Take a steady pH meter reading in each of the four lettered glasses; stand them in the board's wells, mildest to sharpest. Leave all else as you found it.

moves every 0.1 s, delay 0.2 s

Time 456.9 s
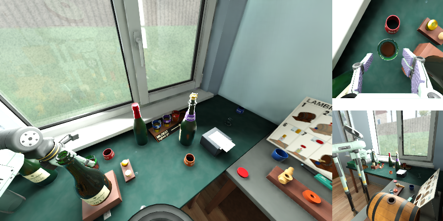C538 R411625314511596525591500458074e417585211 E494538

R503511505
R501503502
hold
R499500500500500500475
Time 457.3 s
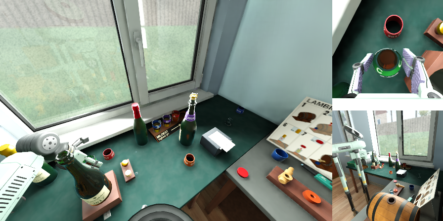C538 R412633317511596525591500458074e416587213 E494538

hold
R500500500
hold
hold
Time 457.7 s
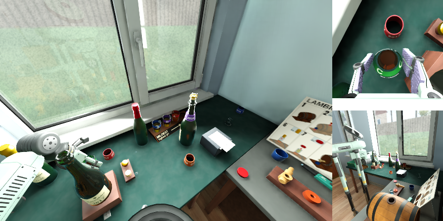C538 R412633317511596525591500458069e416587213 E494538

hold
hold
R500500500500500500494
hold
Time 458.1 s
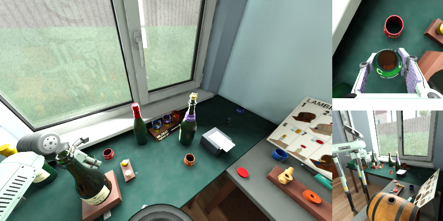C538 R412633317511596525591500458053e416587213 E494538

hold
hold
hold
hold
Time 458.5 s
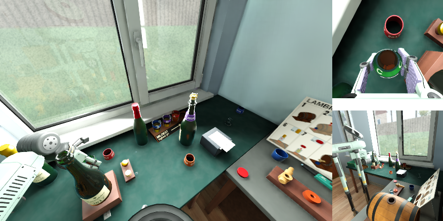C538 R412633317511596525591500458052e416587213 E494538

hold
R500499500
hold
hold
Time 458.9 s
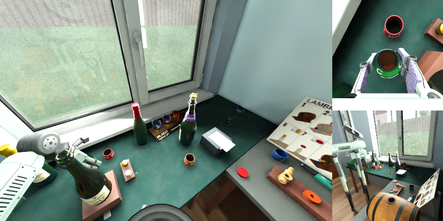C538 R412633317511596525591500458052e416587213 E494538

hold
R500486501
R501471501
R504458502
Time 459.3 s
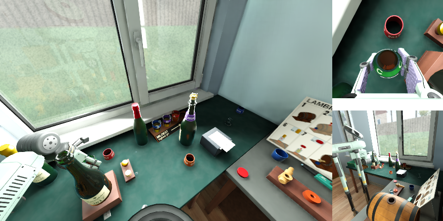C538 R412633317511596525591500458052e416587213 E494538

R509451503
R517449506
R523450508
R528452510
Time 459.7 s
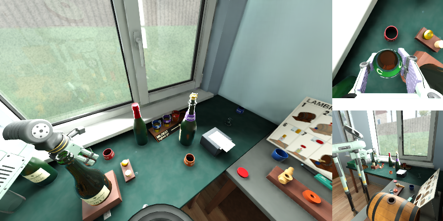C538 R415614319511596525591501458052e415576216 E494538

R530453511
R532454513
R533455514
R533458514
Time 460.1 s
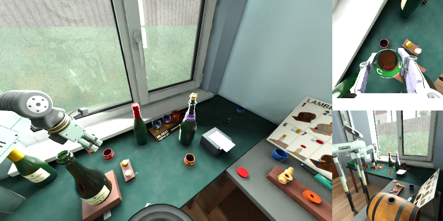C538 R425596322511596525591501458052e415566221 E494538

R534458515
R535460516
R537460518
R538463519e507477534
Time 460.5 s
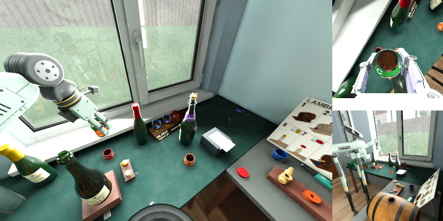C538 R442576329511596525591501458052e417550234 E494538

R539464521500499500500e503490546
R539468522500495500500e505493549
R541469524500491500500e510490551
R542472526501489500500e517480544
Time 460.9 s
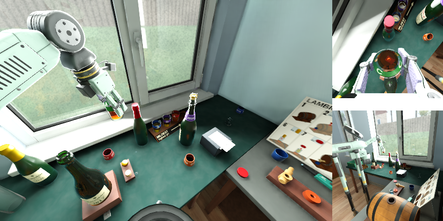C538 R455562336511596525591501458052e418544246 E494538

R543476528501489500500e521479543
R543481531500489500500e525480544
R544486534500488500500e527487548
R543493535501488500500e528491546
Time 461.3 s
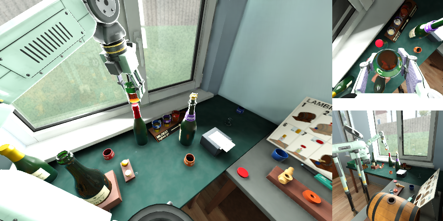C538 R473550347507596526596501472052e425536266 E494538

R542499536501488500500e529497547
R542505538501488500500e531500546
R540512538501488500500e531502541
R536518538501489500500e530509540
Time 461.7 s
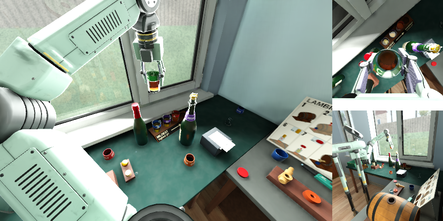C538 R494546364502596527600500491052e441532292 E494538

R535524539501489500500e531512539
R531530538501491499500
R529533536501494500500
R526536534501497500500
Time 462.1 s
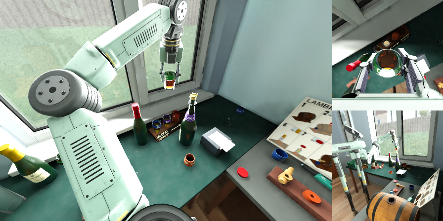C538 R510555380497596527600501508052e455535308 E494538

R524538533
R521540531
R518539528
R513534522
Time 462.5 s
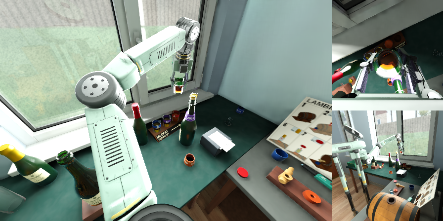C538 R519567393496596527599501512052e462540316 E494538

R510528517
R504517509
R501506503
hold
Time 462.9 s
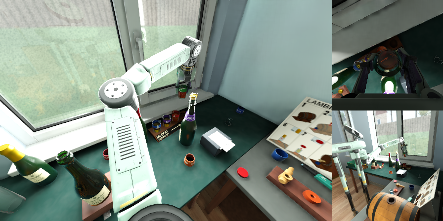C538 R526581402496596527599501512052e469547322 E494538

hold
R502509505
R506518510
R509527514
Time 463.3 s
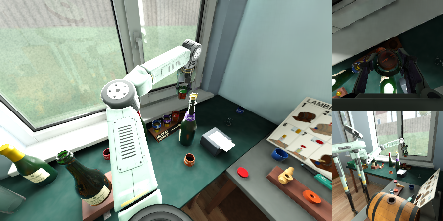C538 R527583403496596528599500512052e469548323 E494538

R510533516
R510540517
R510545517
R508546514
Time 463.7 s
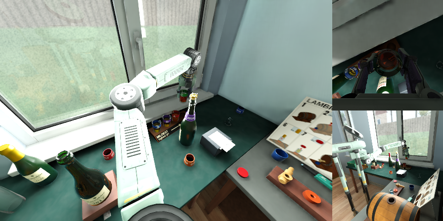C538 R530596410496596527599501512052e474555328 E494538

R507545511
R503540507
R502535503
R500529500
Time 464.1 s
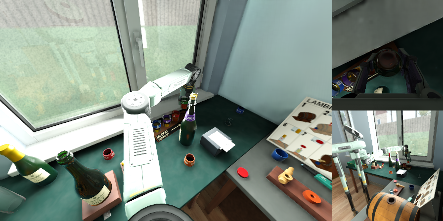C538 R533613415496596527599501512052e476562330 E494538

R500525499
R500519500
R500514500
R500507500
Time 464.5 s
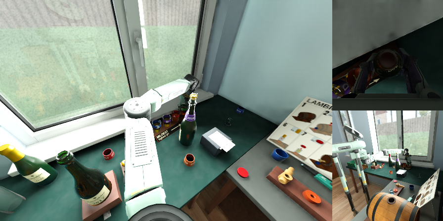C538 R534626416496596528599500512052e476569331 E494538

hold
hold
R500500499
hold
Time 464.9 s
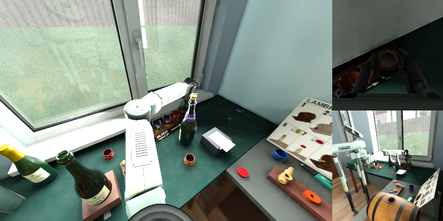C538 R534630416496596527599500512052e476571332 E494538

hold
R500500499
hold
hold
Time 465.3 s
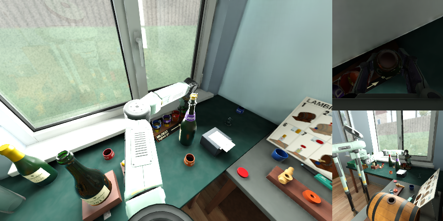C538 R534630415496596528599500512052e475570331 E494538

R500500500500500500511
hold
hold
hold
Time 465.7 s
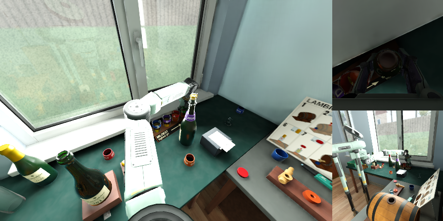C538 R534630415496596528599500512054e475570331 E494538

R500498500
R500486500
R500472500500500500510
R499458498
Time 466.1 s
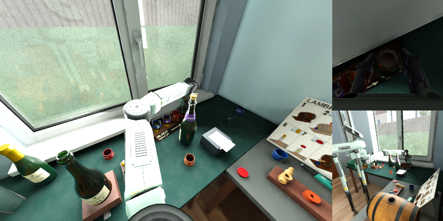C538 R534629415496596528599500512064e475569331 E494538

R497450496
R494446491
R491447486
R489451483e489478490
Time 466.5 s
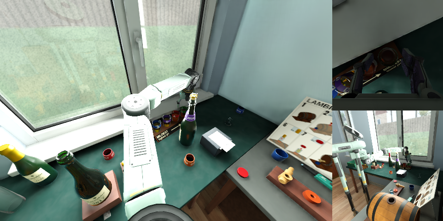C538 R533614414496596528599500512074e475562330 E494538

R488456482
R489463483
R491472486
R495484492
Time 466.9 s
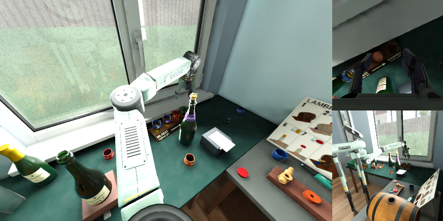C538 R528591407497596528599500512074e470551324 E494538

hold
hold
hold
hold
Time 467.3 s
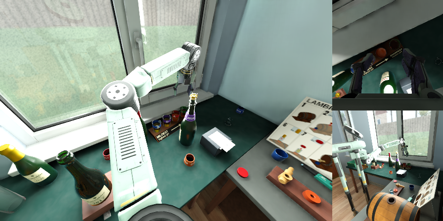C538 R526585404496596528599500512074e468548323 E494538

R500500500
hold
hold
hold
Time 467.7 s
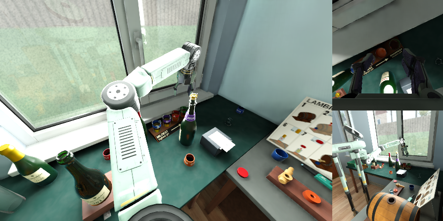C538 R526585404496596528599500512074e469549323 E494538

hold
hold
hold
hold
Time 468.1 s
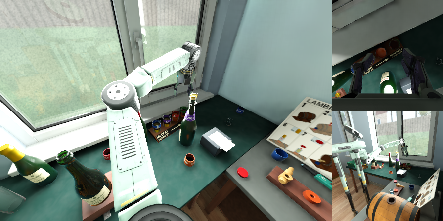C538 R526585404496596528599500512074e469548323 E494538

hold
hold
hold
hold
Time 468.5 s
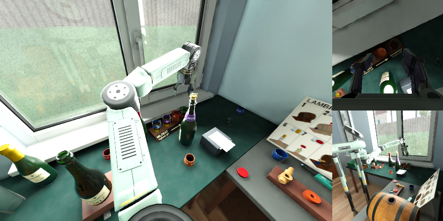C538 R526585404496596528599500512074e469548323 E494538

hold
hold
hold
hold
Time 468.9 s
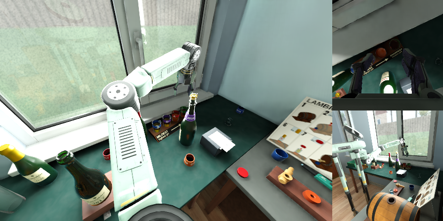C538 R526585404496596528599500512074e469548323 E494538

done
